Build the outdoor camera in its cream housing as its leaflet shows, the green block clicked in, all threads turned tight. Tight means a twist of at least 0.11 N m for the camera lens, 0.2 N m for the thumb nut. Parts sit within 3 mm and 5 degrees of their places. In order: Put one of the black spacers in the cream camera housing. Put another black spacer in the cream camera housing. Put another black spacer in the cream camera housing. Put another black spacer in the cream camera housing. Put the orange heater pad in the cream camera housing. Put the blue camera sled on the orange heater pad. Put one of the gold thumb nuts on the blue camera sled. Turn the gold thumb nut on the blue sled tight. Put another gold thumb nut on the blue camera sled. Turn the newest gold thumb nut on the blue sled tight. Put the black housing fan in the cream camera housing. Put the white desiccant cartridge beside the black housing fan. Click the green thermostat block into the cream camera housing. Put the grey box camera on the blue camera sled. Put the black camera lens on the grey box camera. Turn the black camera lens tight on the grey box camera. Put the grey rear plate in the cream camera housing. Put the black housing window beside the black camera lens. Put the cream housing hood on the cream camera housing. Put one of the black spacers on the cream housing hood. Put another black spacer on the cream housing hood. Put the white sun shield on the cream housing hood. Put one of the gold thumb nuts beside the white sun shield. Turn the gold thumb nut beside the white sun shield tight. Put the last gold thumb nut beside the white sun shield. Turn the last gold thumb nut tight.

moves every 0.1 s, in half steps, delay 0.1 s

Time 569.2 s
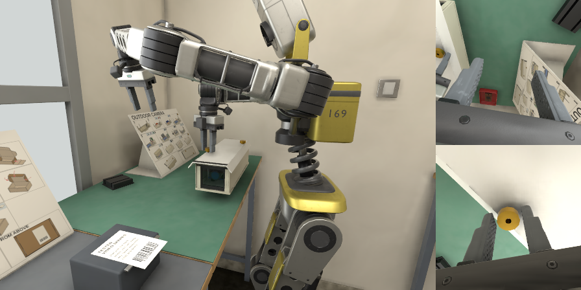C514 R491555451500600500577500436025e499506523 L440518440514595527410500544060e474483368

R500500500500612500500
R500500500500622500500
R500500500500622500500
R500500500500622500500
R500500500500622500500
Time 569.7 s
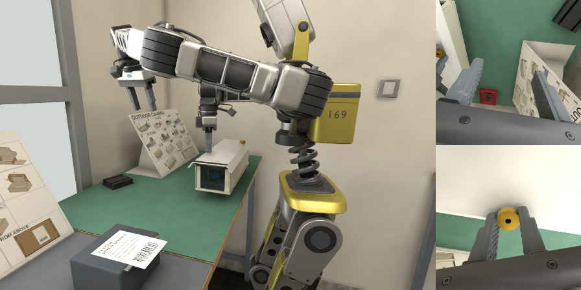C514 R491555452500600500501500400025e499505523 L440518440514595527410500544060e474484368

R500500500500622500500
R501500498500622500500
R501500498500622500500e499496497
R501500498500622500500
R501500498500622500500
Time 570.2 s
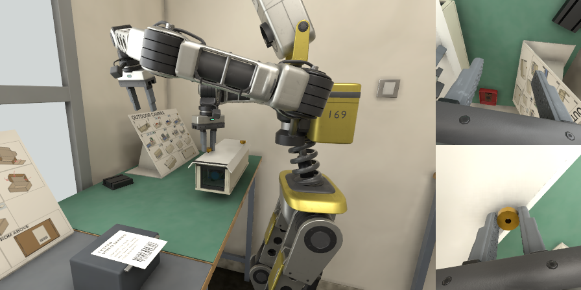C514 R491555452500600500411500455025e499506523 L440518440514595527410500544060e474484368

R499500497500622500500
R499500497500620500500
R499500497500620500500
R499500497500622500500
R498500499500622500500
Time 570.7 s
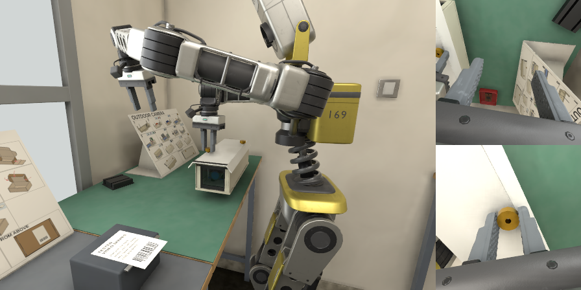C514 R492555452500600500419500559025e499506523 L440518440514595527410500544060e474484368

R498500499500622500500e500494500
R498500499500622500500
R498500499500622500500
R498500499500622500500
R498500499500622500500
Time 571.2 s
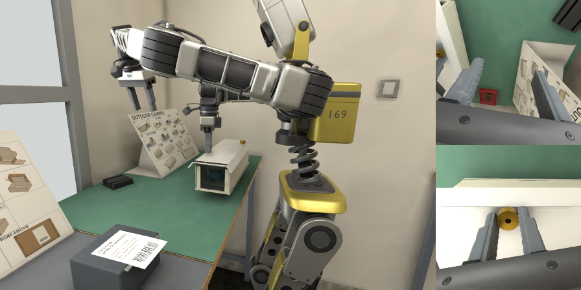C514 R492555452500600500517500599025e499506523 L440518440514595527410500544060e474484368

R498500499500622500500
R498500499500614500500
R497500501500572500500
R497498501500528500500
hold
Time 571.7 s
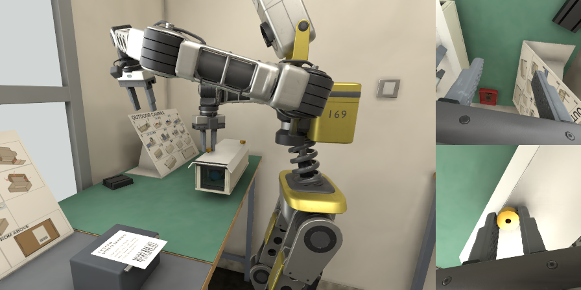C514 R492555451500600500591500542025e499506523 L440518440514595527410500544060e474484368

hold
R497498501500450500510
R497498501500400500507
R500500500500378500500e500492504
R502500501499378502500
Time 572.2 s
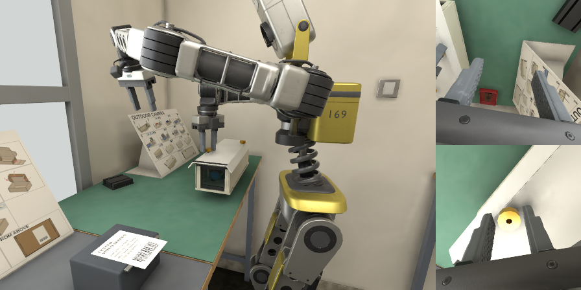C514 R491555452500600500573500568033e499507523 L440518440514595527410500544060e474484368

R502500501500380500500
R500500500500378500500
R501500498500378500500
R500500500500378500500
R500500500500378500500
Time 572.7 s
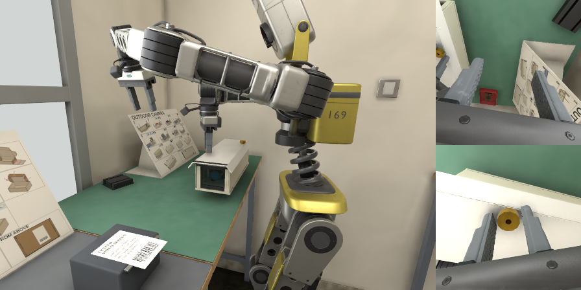C514 R491555452500600500472500596032e499506523 L440518440514595527410500544060e474484368

R500500500500378500500
R500500500500378500500e500494500
R500500500500378500500
R500500500500380500500
R500502500500380500500
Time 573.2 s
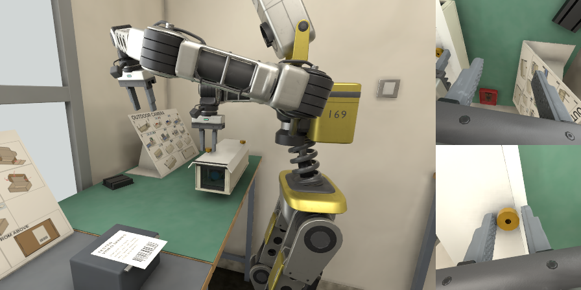C514 R491555451500600500401500517032e499505523 L440518440514595527410500544060e474484368

R500500500500378500500
R500500500500378500500
R500500500500378500500
R500500500500378500500
R500500500500378500500
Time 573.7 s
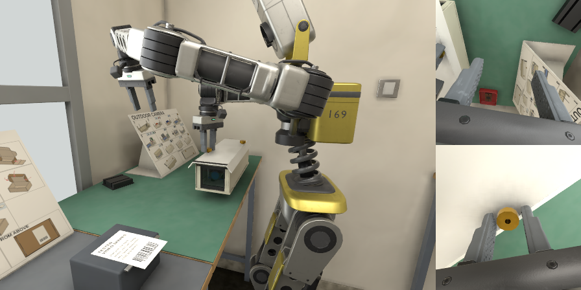C514 R491555451500600500441500419032e499506523 L440518440514595527410500544060e474484368

R500500500500380500500e500494500
R500500500500380500500
R500500500500378500500
R500500500500378500500
R500500500500394500484
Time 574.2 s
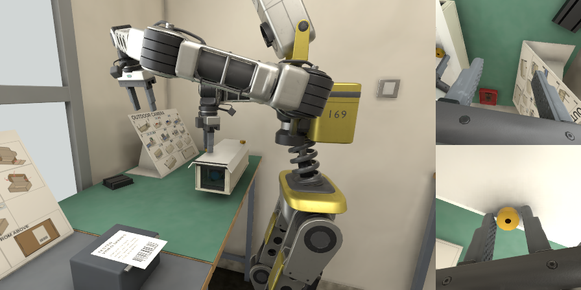C514 R492555451500600500546500411032e499505523 L440518440514595527410500544060e474484368

R500500500500476500500
R500500500500566500500
R500500500500612500500
R500500500500622500500e500496500
R500500500500622500500
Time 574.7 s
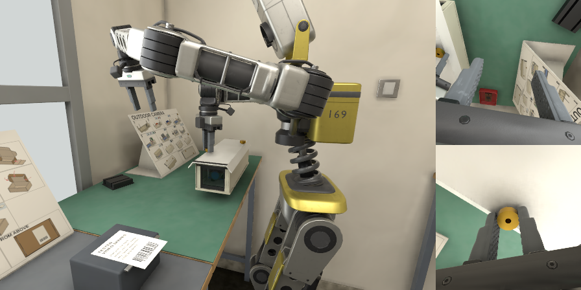C514 R491555452500600500544500410024e499506523 L440518440514595527410500544060e474484368

R500500500500622500500
R500500500500622500500
R500500500500622500500
R501500498498622499500e500494500
R501500498498622499500
